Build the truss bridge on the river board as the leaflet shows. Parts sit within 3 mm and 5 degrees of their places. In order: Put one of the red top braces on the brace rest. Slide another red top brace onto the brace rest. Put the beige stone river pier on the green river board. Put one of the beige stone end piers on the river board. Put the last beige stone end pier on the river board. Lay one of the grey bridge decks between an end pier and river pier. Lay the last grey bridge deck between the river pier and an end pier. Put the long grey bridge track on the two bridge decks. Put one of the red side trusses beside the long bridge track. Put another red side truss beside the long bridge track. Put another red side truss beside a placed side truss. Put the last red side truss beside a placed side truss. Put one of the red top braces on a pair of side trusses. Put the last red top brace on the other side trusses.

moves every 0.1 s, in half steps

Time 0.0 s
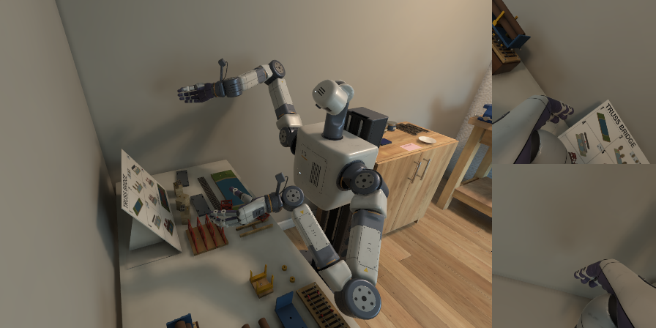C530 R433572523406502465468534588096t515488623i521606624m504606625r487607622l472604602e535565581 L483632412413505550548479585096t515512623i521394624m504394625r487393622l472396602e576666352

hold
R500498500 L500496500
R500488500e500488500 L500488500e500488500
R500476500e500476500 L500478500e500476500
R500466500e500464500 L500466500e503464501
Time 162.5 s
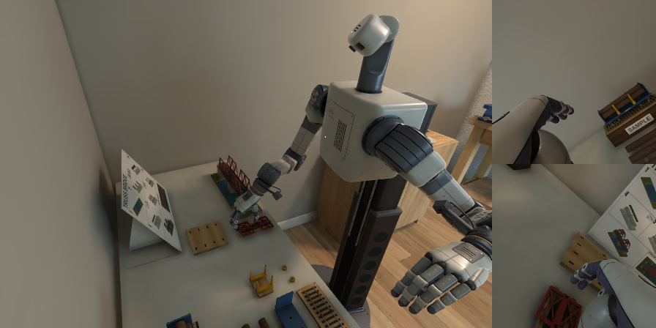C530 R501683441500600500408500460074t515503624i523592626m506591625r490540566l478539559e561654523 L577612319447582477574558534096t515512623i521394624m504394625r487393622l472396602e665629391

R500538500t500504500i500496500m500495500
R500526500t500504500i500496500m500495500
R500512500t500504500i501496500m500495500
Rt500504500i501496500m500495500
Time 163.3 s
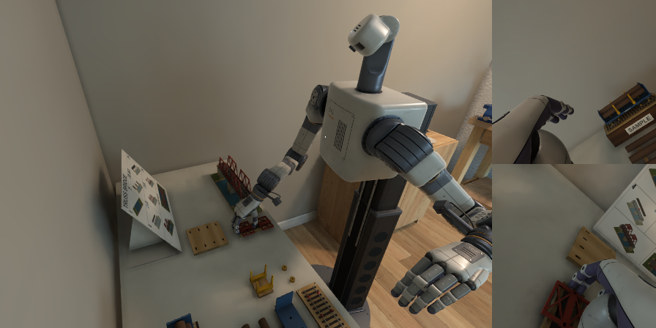C530 R501688441500600500408500460055t515511624i524582626m507580625r490540566l478539559e563654524 L577612319447582477574558534096t515512623i521394624m504394625r487393622l472396602e665629391

Rt500499500i500495500m499500500
Ri500495500m500501500
Rt500503500i500499500m500498500
Rt500510499i499499499m500496499r500500498l501500498
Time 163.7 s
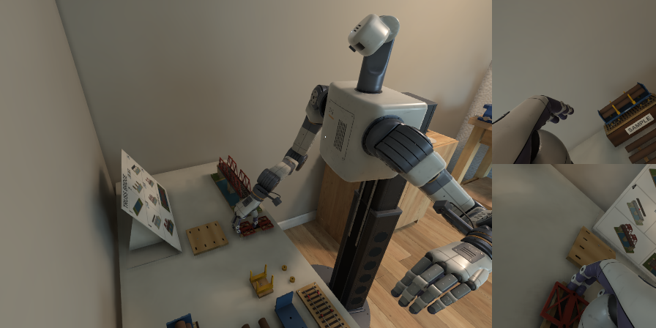C530 R501688442500600500408500460054t515510625i524578626m507579625r490540566l478539559e563654524 L578612319447582477574558534096t515512623i521394624m504394625r487393622l472396602e665629391

Rt501516499i499497500m500493499r500500497
Ri499494500l501500497
Ri500492500m500492499r500500497
R500496500i499491499r500500497l501500498
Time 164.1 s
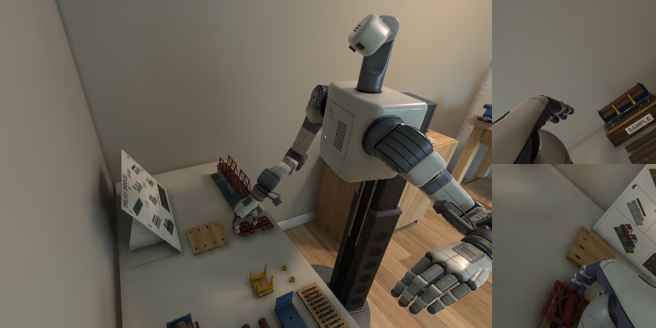C530 R501688442500600500408500460051t515514625i524580626m507579625r490540563l479539557e563654524 L577612319447582477574558534096t515512623i521394624m504394625r487393622l472396602e665629391

R500486500l501500498
R499468503t501513498r500500497l500500498e486496503
R499442505
R495422515t501514498i500494499r500501497l500500498
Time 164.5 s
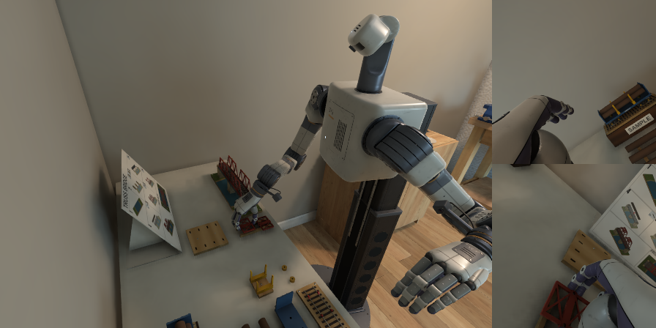C530 R501682442500600500408500460051t515512624i524578626m507577625r490540560l479539554e560654524 L577612319447582477574558534096t515512623i521394624m504394625r487393622l472396602e665629391

R492406530
R487402546
R485406562r500501498l500501498
R481418575
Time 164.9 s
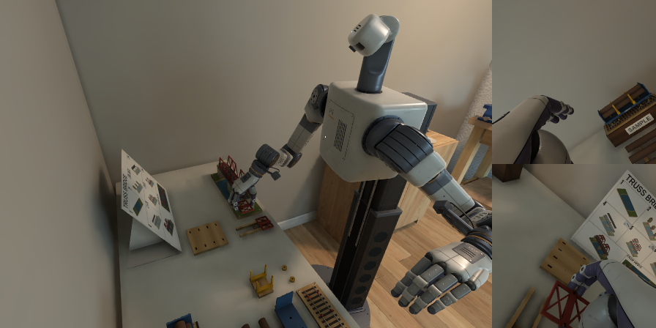C530 R499663451500600500408500460050t515513624i524578625m507577626r490541558l479540553e555651528 L578612319447582477574558534096t515512623i521394624m504394625r487393622l472396602e665629391

R478432586
R474442596r499501499l500501499
R474452600
R474460603502502499500
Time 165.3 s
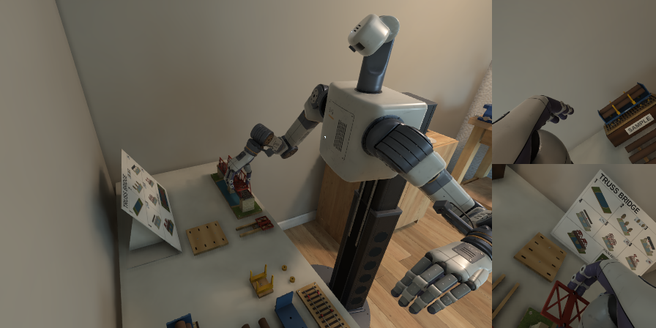C530 R494651469500600500408500460050t515513624i524578625m507577626r490542556l478541551e552644541 L577612319447582477574558534096t515512623i521394624m504394625r487393622l472396602e665629391

R473466605
R472472608e524448586
R470476609501500502500
R470480609
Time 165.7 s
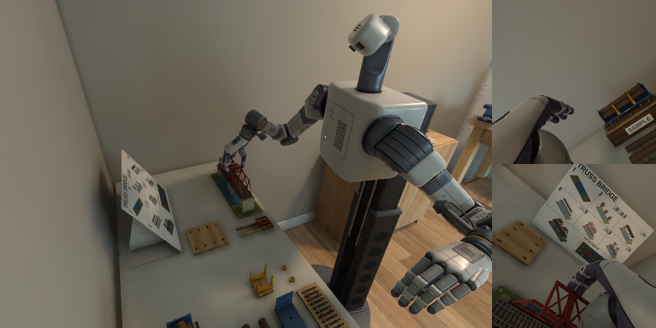C530 R489645488500600500408500461050t515513624i524578625m507577626r490542556l478541551e557635558 L577612319447582477574558534096t515512623i521394624m504394625r487393622l472396602e665629391

R470486609
R471494611500502500500
R471504611e547468542
R474518600
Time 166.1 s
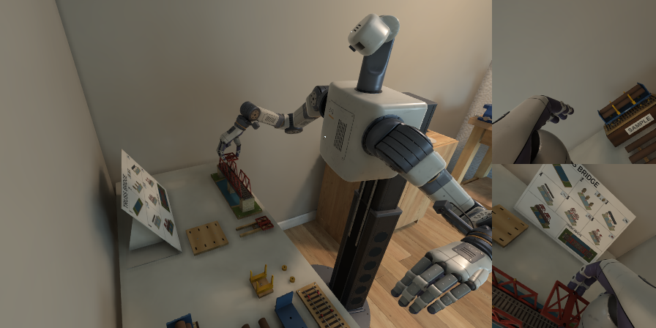C530 R483643513500600500408500461050t515513624i524578625m507577626r490542556l478541551e566626569 L577612319447582477574558534096t515512623i521394624m504394625r487393622l472396602e665629391

R480536578
R486544552
R493540527
R499526510
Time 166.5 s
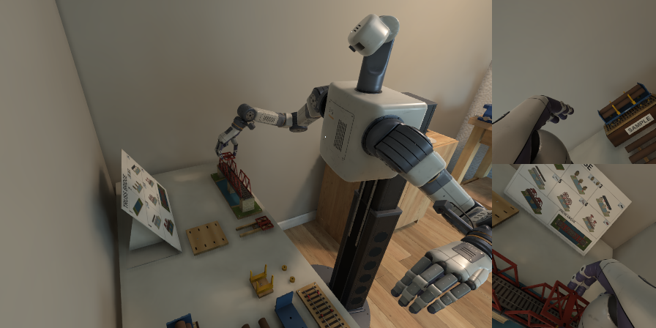C530 R480651525500600500408500461050t515513624i524578625m507577626r490542556l478541551e572625571 L577612320447582477574558534096t515512623i521394624m504394625r487393622l472396602e665629391

R500512500
R500504500
hold
hold
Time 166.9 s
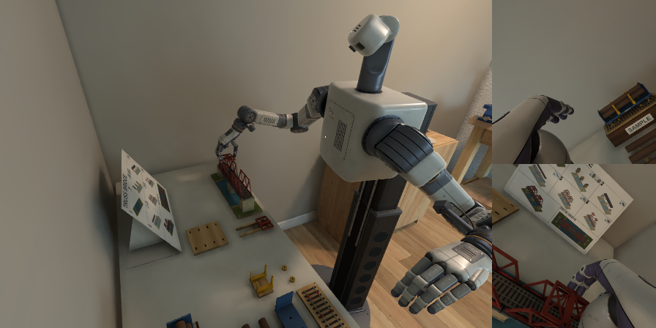C530 R480652525500600500408500461050t515513624i524578625m507577626r490542556l478541551e572626570 L577612319447582477574558534096t515512623i521394624m504394625r487393622l472396602e665629391

hold
R500502500501500502500
R499506498504500502500
R499506498
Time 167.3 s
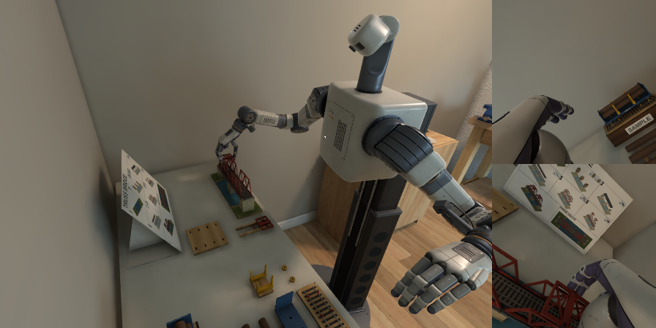C530 R479653525499600502408499461050t515513624i524578625m507577626r490542556l478541551e573626570 L577612319447582477574558534096t515512623i521394624m504394625r487393622l472396602e665629391

R499506498
R500506500500498500500
R500508500
R501508502
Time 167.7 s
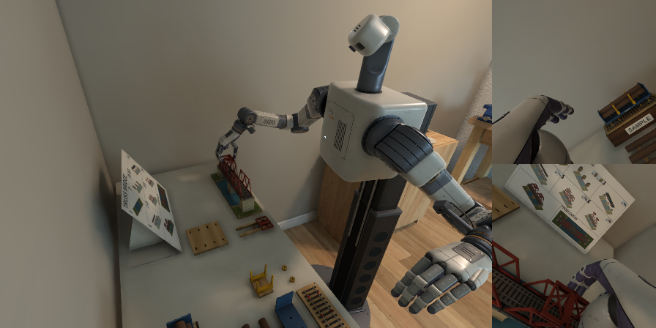C530 R479654525499600502408499460050t515513624i524578625m507577626r490542556l478541551e573626570 L577612319447582477574558534096t515512623i521394624m504394625r487393622l472396602e665629391

R500508500
R500506500
hold
hold
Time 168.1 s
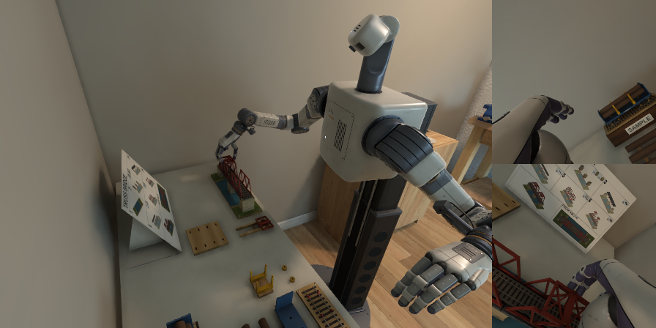C530 R479655525499600502408500460050t515513624i524578625m507577626r490542556l478541551e573627570 L577612319447582477574558534096t515512623i521394624m504394625r487393622l472396602e665629391

hold
Rt501509500i499496500m500496499r500501500
Rt500502500i500499500m500499500r500501500
Rt500498500i500502500m500502500r500499500
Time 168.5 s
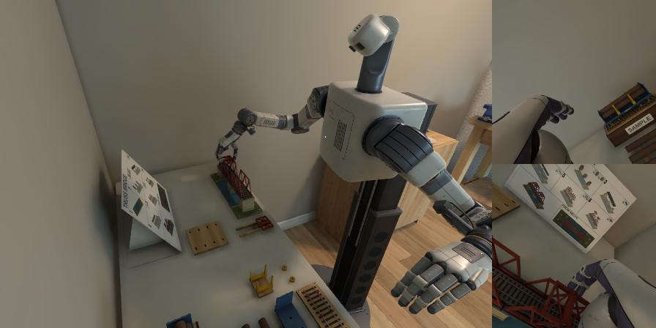C530 R479655525499600502408500460051t515512625i524579626m507578626r490543556l478541551e573627570 L577612319447582477574558534096t515512623i521394624m504394625r487393622l472396602e665629391

Rt500497500i500504500m500504500r500499500
Rt500494500i500507500m500509500r500499501l500500501
Rt500485500i500516500m500518500r500499504l500499503
Rt500488500m500515500
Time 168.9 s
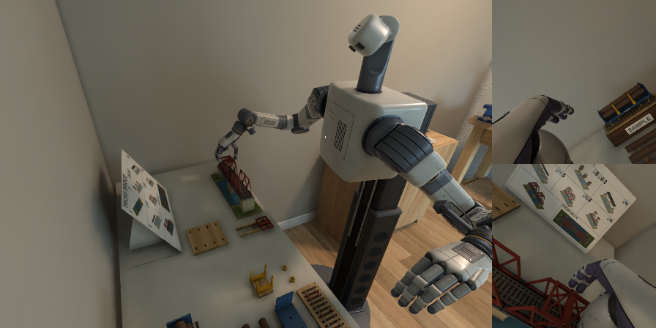C530 R479655525499600502408500460067t515505625i524587626m507587626r490541557l478541552e573627570 L577612319447582477574558534096t515512623i521394624m504394625r487393622l472396602e665629391

Ri499509500m500509500r500499507l501498506
Rt500499500l500500504
Rr500500504l501500502
Rr500500502l500500502
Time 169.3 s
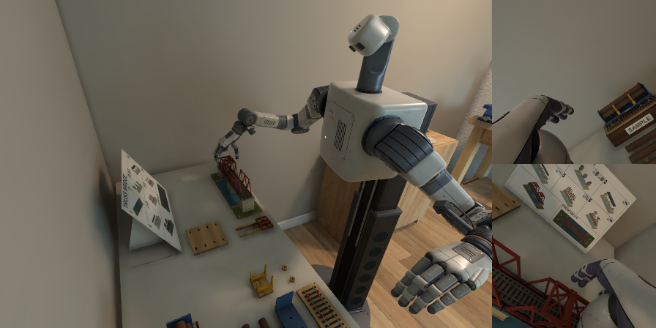C530 R479655525499600502408500460084t515498625i524596626m507596626r490540564l478540557e573627570 L577612319447582477574558534096t515512623i521394624m504394625r487393622l472396602e665629391

Rr500500502
R500496500
R500486500l501500501
R504472495l501500501
R511454480
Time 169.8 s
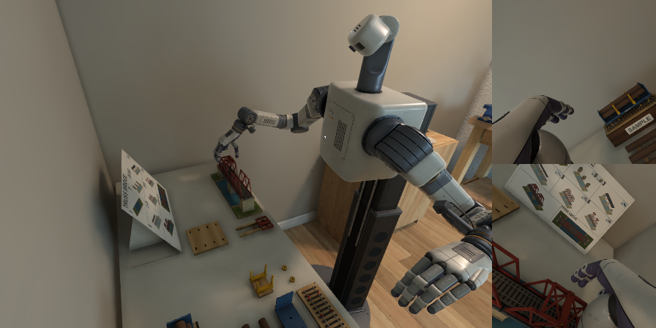C530 R480652525499600502408500460083t515498625i524596626m507596626r490540566l479539559e573626570 L577612319447582477574558534096t515512623i521394624m504394625r487393622l472396602e665629391

R523448459
R537458432
R550476409499500498500
R556492397
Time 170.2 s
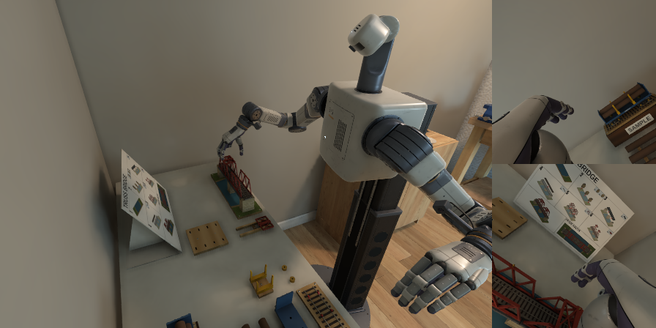C530 R486644513499600502408500460083t515498625i524596626m507596626r490540566l479539559e569626570 L577612320447582477574558534096t515512623i521394624m504394625r487393622l472396602e665629391

R558504396e480540461
R557514398e481548451
R557520398497498499500e483552443
R557526398
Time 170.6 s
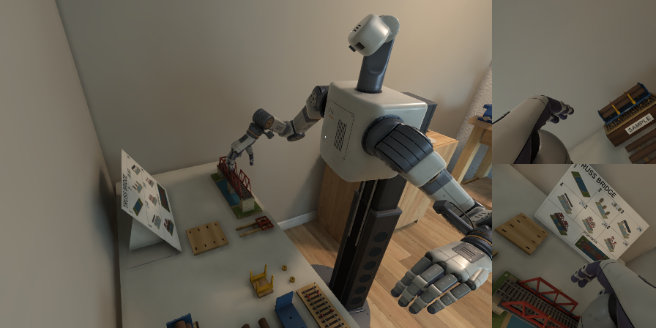C530 R498646492499600502408500460083t515498625i524596626m507596626r490540566l479539559e565635561 L577612319447582477575558534096t515512623i521394624m504394625r487393622l472396602e665629391

R555528399
R555534399
R553538403
R552548406499498498500
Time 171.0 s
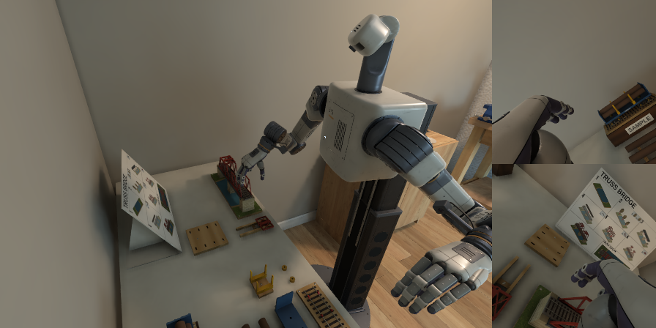C530 R509653472499600501408499460083t515498625i524596626m507596626r490540566l479539559e564646546 L577612319447582477575558534096t515512623i521394624m504394625r487393622l472396602e665629391

R551558411
R547570418
R542578428
R530584448
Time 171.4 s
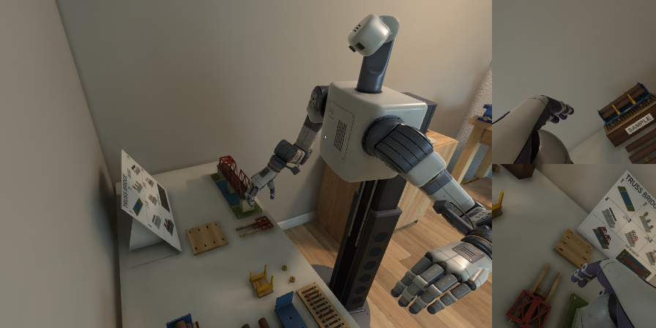C530 R519666455500600501409500459083t515498625i524596626m507596626r490540566l479539559e571653534 L577612319447582477575558534096t515512623i521394624m504394625r487393622l472396602e665629391

R519580468
R508562486
R502536496
R500516500
